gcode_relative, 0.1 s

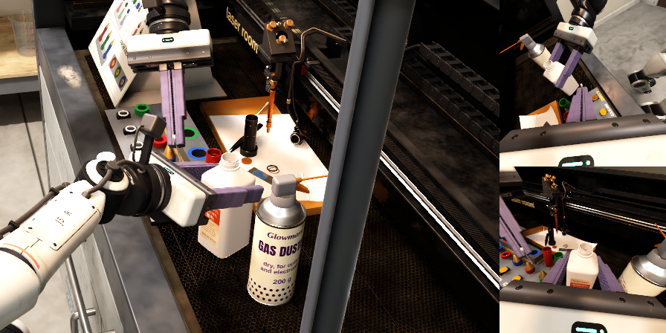R 569 63 106, 64 67 -37, 72 -69 0, 60. L 470 137 125, 16 -70 -70, -98 -5 -17, 1. Base. Camera 559 -793 726, 2 82 -57, 100 3 8

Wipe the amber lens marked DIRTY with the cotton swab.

T1 G91 G1 X0.0 Y0.0 Z0.0 A0.0 B0.0 C0.0 S48.0
T2 G91 G1 X-5.6 Y-1.6 Z-10.5 A-5.4 B2.5 C0.9 S0.0
